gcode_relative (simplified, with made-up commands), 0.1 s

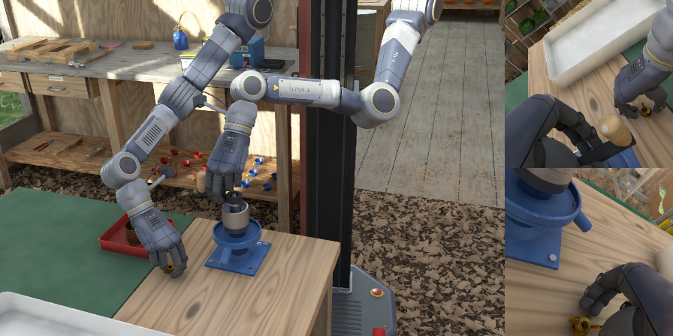R 594 -316 15, 0 0 -100, 56 83 0, 32, tips 15 23 124, 23 70 125, 6 70 125, -10 40 66, -22 39 60. L 517 -210 160, -3 -10 -99, -99 15 2, 11, tips 15 -32 124, 23 -58 125, 6 -59 126, -10 -43 56, -22 -42 51. Base. Camera 1428 67 723, -86 -19 -47, -19 98 -5

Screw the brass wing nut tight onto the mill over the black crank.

T1 G91 G1 X0.0 Y0.0 Z0.0 A0.0 B0.0 C0.0 S33.3
T2 G91 G1 X0.0 Y0.0 Z0.0 A0.0 B0.0 C0.0 S0.0
